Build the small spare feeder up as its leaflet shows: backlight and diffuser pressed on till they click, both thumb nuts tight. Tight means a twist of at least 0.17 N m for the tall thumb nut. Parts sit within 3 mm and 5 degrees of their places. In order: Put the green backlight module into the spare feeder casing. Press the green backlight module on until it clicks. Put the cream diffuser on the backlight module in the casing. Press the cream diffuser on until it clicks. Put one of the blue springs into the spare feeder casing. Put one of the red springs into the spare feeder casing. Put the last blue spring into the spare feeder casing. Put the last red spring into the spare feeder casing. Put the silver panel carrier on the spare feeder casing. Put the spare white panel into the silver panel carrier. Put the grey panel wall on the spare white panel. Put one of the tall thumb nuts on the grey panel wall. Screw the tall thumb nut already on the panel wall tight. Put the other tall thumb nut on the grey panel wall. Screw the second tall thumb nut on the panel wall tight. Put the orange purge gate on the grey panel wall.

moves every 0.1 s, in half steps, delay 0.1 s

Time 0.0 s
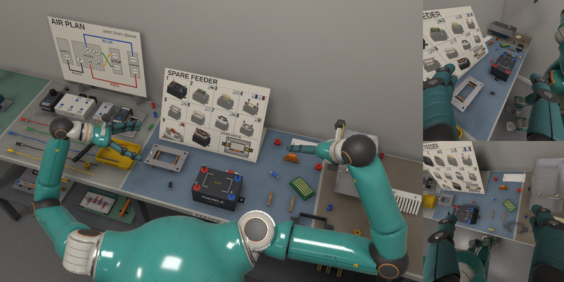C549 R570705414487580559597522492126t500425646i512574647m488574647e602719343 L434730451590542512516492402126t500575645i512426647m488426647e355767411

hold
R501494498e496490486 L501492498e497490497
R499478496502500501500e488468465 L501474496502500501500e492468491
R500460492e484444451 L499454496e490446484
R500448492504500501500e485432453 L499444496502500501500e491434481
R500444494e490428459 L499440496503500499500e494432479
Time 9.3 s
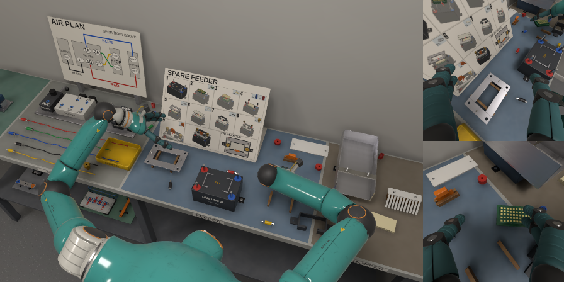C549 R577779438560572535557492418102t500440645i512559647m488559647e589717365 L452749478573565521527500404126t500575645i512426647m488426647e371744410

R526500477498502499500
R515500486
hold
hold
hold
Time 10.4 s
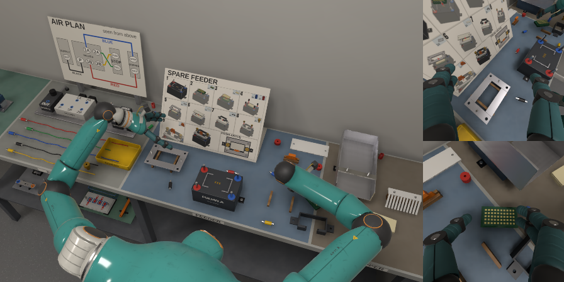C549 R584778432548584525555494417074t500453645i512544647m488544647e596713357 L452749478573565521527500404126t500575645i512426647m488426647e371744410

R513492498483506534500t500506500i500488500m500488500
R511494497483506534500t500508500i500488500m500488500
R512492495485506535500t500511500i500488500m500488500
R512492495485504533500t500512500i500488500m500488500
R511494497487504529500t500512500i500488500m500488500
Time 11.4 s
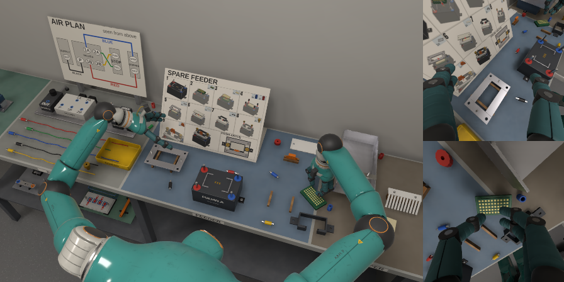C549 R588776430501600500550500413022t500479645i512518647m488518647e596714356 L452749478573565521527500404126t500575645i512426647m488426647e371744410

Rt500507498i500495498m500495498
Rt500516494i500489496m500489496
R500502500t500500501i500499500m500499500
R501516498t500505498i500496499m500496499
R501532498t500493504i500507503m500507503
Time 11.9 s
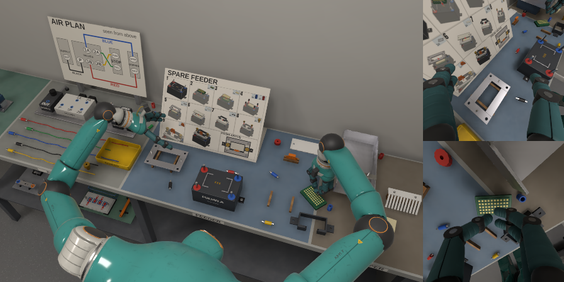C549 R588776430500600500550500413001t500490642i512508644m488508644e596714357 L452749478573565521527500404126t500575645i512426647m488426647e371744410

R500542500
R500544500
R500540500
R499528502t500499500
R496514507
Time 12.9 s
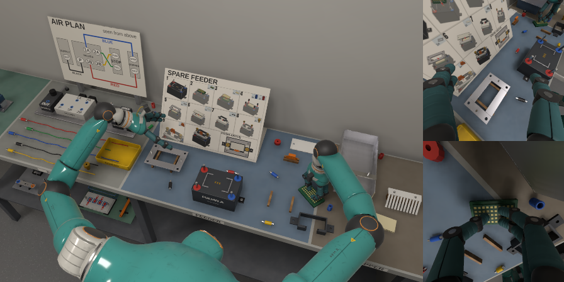C549 R586787434500600500550500413014t500484645i512516647m488516647e591720362 L452749477573565521527500404126t500575645i512426647m488426647e371744410

R492504512t500498501
R496498507
R499488502
R500478500
R500468500
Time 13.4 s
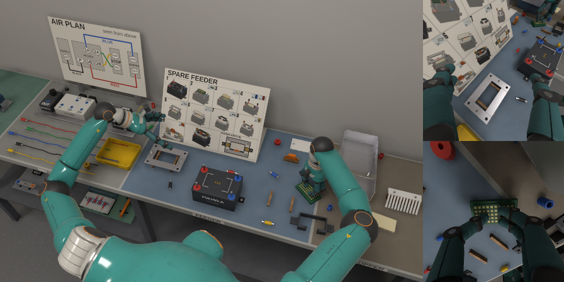C549 R584786437500600500550500413015t500483646i512516647m488516647e591719363 L452749478573565521527500404126t500575645i512426647m488426647e371744410

R498468499t500501500
R500480500
hold
hold
R500500500
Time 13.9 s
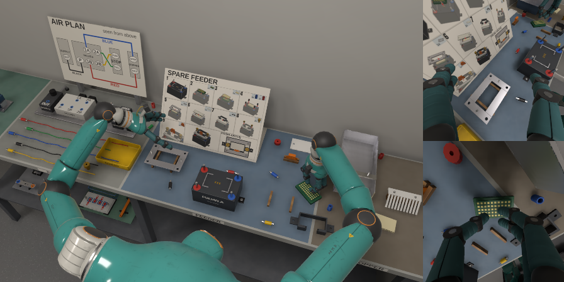C549 R584780437500600500550500413015t500483646i512515647m488515647e591716363 L452749478573565521527500404126t500575645i512426647m488426647e371744410

Rt500496500i500503500m500503500
R498500499502500492500t500488500i500512500m500512500
R497500497507498485500t500480500i500520500m500520500
R495500496511496478500t500475500i500525500m500525500
R495500496513496473500t500473500i500527500m500527500e512482487
R494500494514496469500t500475499i500526499m500526499
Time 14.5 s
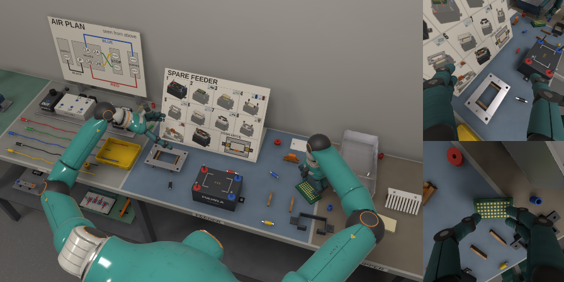C549 R584780436513599506551499414058t500461646i512537647m488537647e593714360 L452749478573565521527500404126t500575645i512426647m488426647e371744410

R494500494517494467500t500483499i500518499m500518499
R491500495517494467500
R492500493517496467500
R493500496517496467500
R495502494517494467500
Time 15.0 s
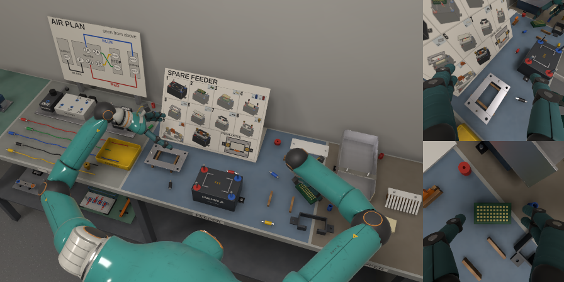C549 R583780435538590520554496416100t500441646i512558646m488558646e594712359 L452748478573565521527500404126t500575645i512426647m488426647e371744410

R494502494513494471500
R495502494512496474500
R496500499510498480500
R496502499507498485500
hold
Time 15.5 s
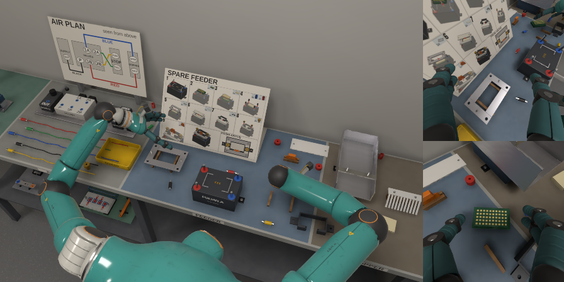C549 R582779434559573533556492417101t500440645i512558646m488558646e593714361 L452749478573565521527500404126t500575645i512426647m488426647e371744410

R501502498501500498500
hold
R500500500
R499502502
R505514506
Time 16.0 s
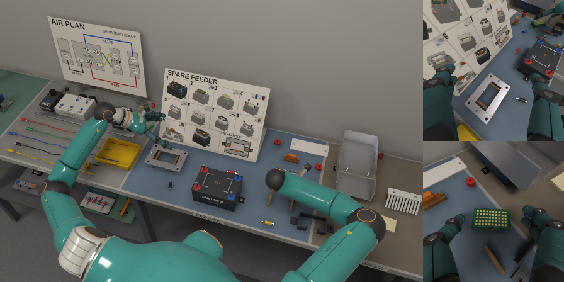C549 R582779434561572534556492418101t500440645i512558646m488558646e593714361 L452749478573565521527500404126t500575645i512426647m488426647e371744410

R510528507
R512536508
R510538507
R507536504
R503526503
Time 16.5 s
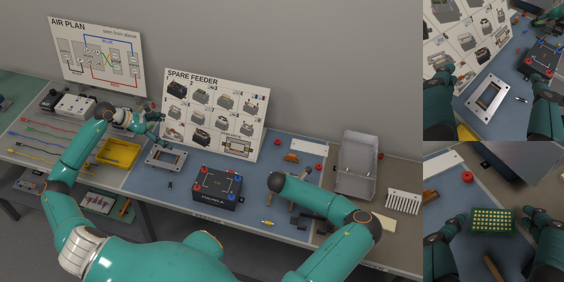C549 R584788436561572534556492417101t500440645i512558646m488558646e592718362 L452749478573565521527500404126t500575645i512426647m488426647e371744410

R500514500
hold
R500502500
R500502500
Rt500507500i500495500m500495500
Rt500508500i500488500m500488500
Rt500507500
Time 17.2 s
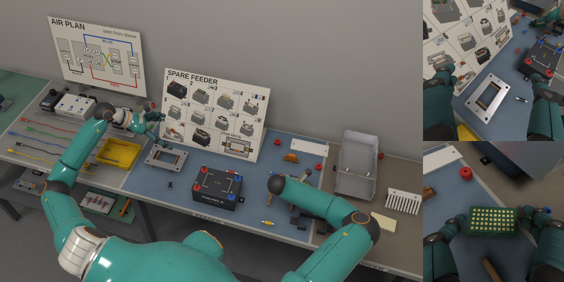C549 R584790436561572534556492417100t500441645i512558646m488558646e591720362 L452749478573565521527500404126t500575645i512426647m488426647e371744410

Rt500509500i500494500m500494500
Rt500502501i500497501m500497501
Rt500513501i500490500m500489500
Rt500524499i500482499m500479499
Rt500527498i500481498m500477498
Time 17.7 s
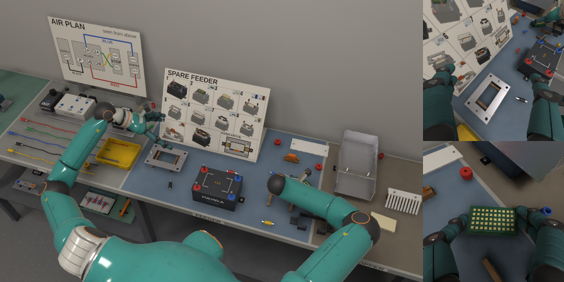C549 R584790436560572534556492418081t500448646i512543647m488550647e591720362 L452749478573565521527500404126t500575645i512426647m488426647e371744410

Rt500527497i500483497m500471497
Rt500523498i500487498m500477498
Rt500517499i500491499m500481499
R500500500t500512500i500495500m500485500
Rt500509500i500497500m500487500
Rt500507500i500499500m500489500
R500498500t500505500i500501500m500490500
R500496500t500504500m500491500
R500492500t500503500i500502500m500492500
R500484500i500502500
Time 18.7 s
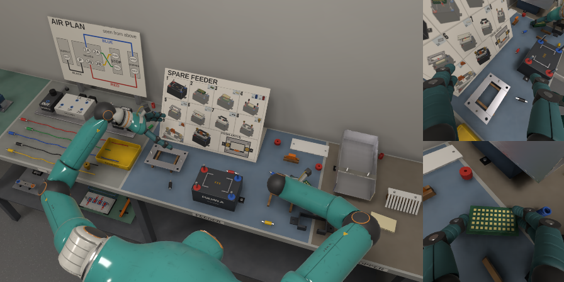C549 R584790436561572534556492418080t500447645i512540647m488550647e591720362 L452749478573565521527500404126t500575645i512426647m488426647e371744410

R500478500i500502500m500493500
R500472500t500503500i500502500
R502468501
R500478500t500505501i500500499
Rt500506501i500499500m500492500
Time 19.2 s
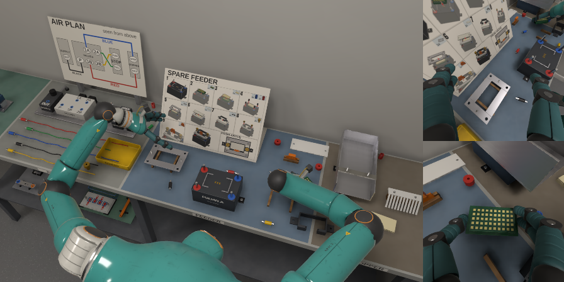C549 R584783436561572534556492418082t500446645i512542647m488549647e592716361 L452748478573565521527500404126t500575645i512426647m488426647e371744410

R500500500t500508501i500498500m500491500
hold
R500496500
R500476500t500506500
R494456500
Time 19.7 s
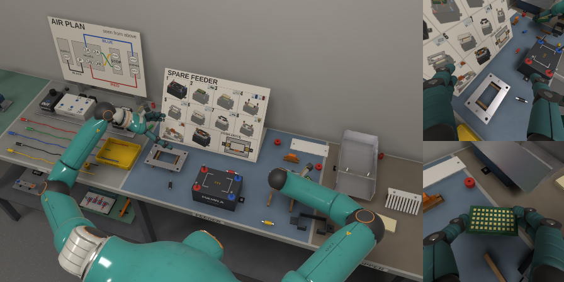C549 R584782436561572534556492418081t500447646i512541646m488549647e592716361 L452749478573565521527500404126t500575645i512426647m488426647e371744410

R468446502500492500500t500505500m500492500
R437448499500484500500i500501500
R416454501500480500500t500504500
R403460501500476500500m500493500e475476526
R401466500500474500500i500501500e470478530
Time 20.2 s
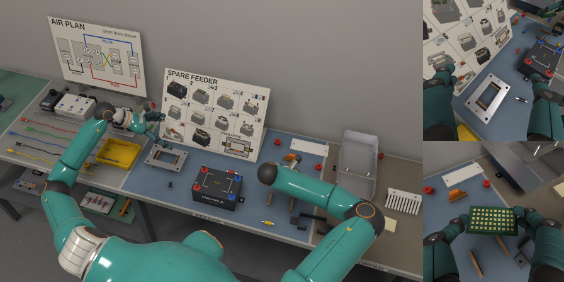C549 R567768436555572543567492427081t500447645i512541646m488549647e590708365 L452749478573565521527500404126t500575645i512426647m488426647e371744410

R399468500500474500500e467482532
R397472501500476500500
R399470502500476500500t500505500
R399470502500474500500m500492500
R399468500500474500500t500506500
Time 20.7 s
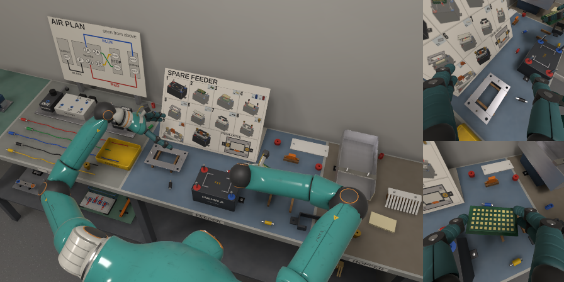C549 R542760437545572554581492442082t500447645i512541646m488549647e582705372 L452749478573565521527500404126t500575645i512426647m488426647e371744410

R398468499500474500500
R399470502500474500500
R396474503500474500500
R399482502499474502500
R406506500499476502500
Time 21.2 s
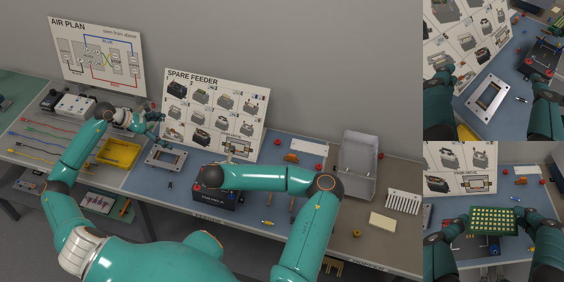C549 R511752438529572563594492466081t500447645i512542646m488549647e565701382 L452749478573565521527500404126t500575645i512426647m488426647e371744410

R420530500502480501500
R451552501502486501500
R483560501
R500554500
R503538499t500505501
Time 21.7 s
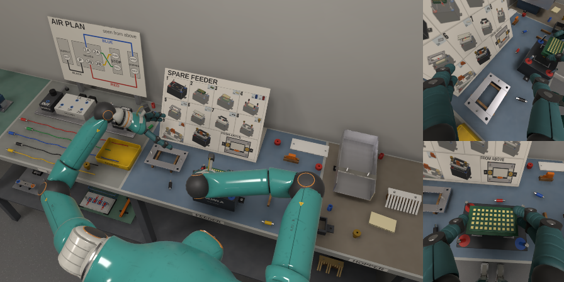C549 R500764438522571567597492476081t500447645i512542646m488549647e558708386 L452749478573565521527500404126t500575645i512426647m488426647e371744410

R500518500
hold
R500500500t500506500i500499500
Rt500507500m500491500
hold
R503508499
R505518497503502499500t500506500m500492500
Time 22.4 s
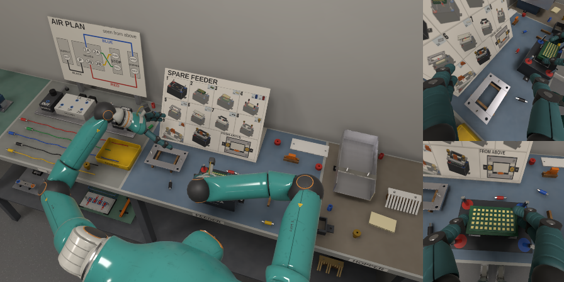C549 R500767438522571567597493476081t500447645i512541646m488549647e558710386 L452749478573565521527500404126t500575645i512426647m488426647e371744410

R505516497t500505500
R501510498500500500500i500501500
R500508500t500504500
R500508500m500493500
hold
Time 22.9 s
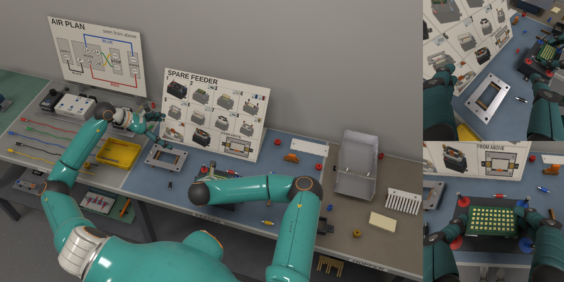C549 R501770438523571567597493475082t500446645i512541646m488549647e558712386 L452749478573565521527500404126t500575645i512426647m488426647e371744410

R500502500
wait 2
Rt500504500m500495500
Rt500501500m500498500
Rt500499500i500501500m500501500
Rt500498500i500503500m500502500
Rt500497500i500504500m500503500
Rt500496500i500505500m500505500
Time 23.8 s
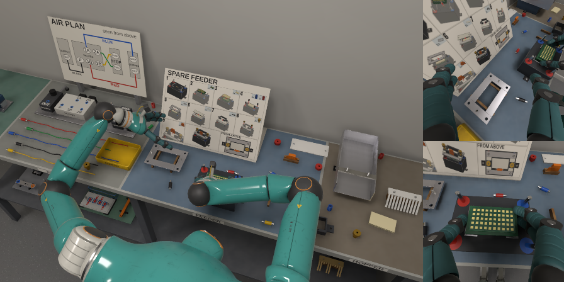C549 R501771438523571567597492475085t500445645i512543646m488551647e558712386 L452749478573565521527500404126t500575645i512426647m488426647e371744410

Rt500493500i500514500m500509500
Rt500497500i500513500m500506500
Rm500503500
Rt500501500
hold
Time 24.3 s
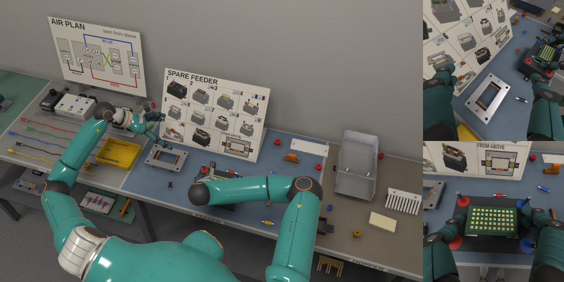C549 R501771438523571567597492475100t500440645i512557647m488558647e558712386 L452749478573565521527500404126t500575645i512426647m488426647e371744410

hold
R500498500
R500484500
R504472499
R521474494t500501500
R540482487e537478482
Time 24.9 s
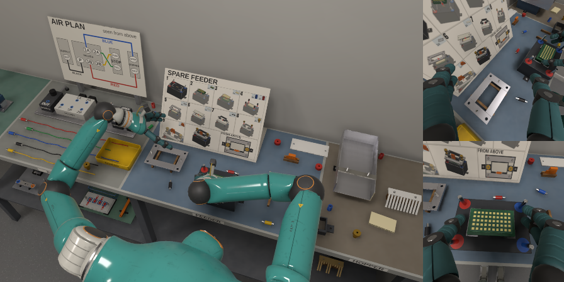C549 R502767437523571567597492475100t500440645i512558647m488558647e560710385 L452749478573565521527500404126t500575645i512426647m488426647e371744410

R552490483
R552498483
R542510488
R530518493
R514524496
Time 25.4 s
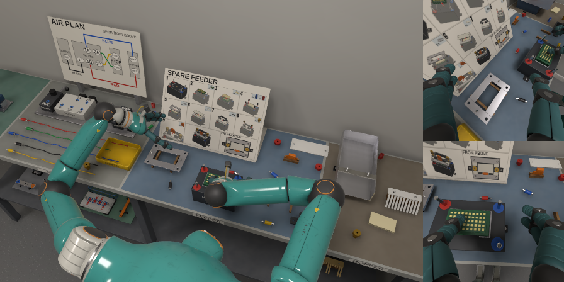C549 R513766434523571567597493475100t500441645i512558647m488558647e570707380 L452749478573565521527500404126t500575645i512426647m488426647e371744410

R505522497
R503522499t500501501
R503522499
Rt500502501
R501516498t500502501
